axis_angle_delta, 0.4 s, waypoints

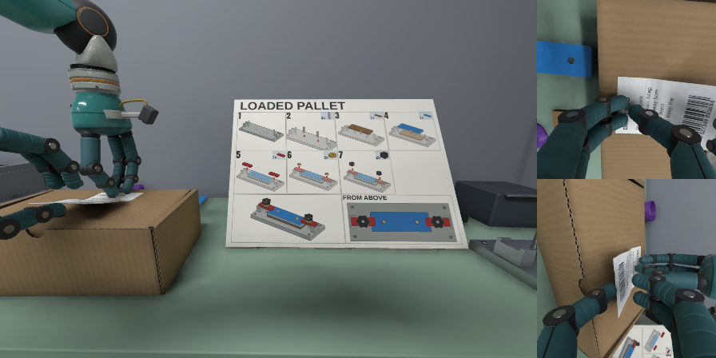R 443 261 991, 84 -1 -55, 55 -1 84, 17, tips 0 -20 147, 12 14 146, -12 15 147. L 540 259 971, -1 -1 -100, -100 0 1, 0, tips 0 11 145, 12 -7 146, -12 -5 146. Base. Head 0 14. Camera 201 0 1071, 97 0 -25, 0 -100 0

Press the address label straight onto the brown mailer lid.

right position: -2.1 0.3 0.4; rotation: 0.00 0.99 0.11 6.3; gripper: 1.4; thumb: 0.0 0.4 -0.2; index: 0.0 0.0 0.0; middle: 0.0 0.0 0.0
left position: -0.1 0.2 -1.2; rotation: -0.31 0.93 0.20 0.2; gripper: 0.8; thumb: 0.0 0.0 0.1; index: 0.0 -0.9 0.3; middle: 0.0 -1.1 0.4
base: 0.0 0.0 0.0
head: 0.2 0.0
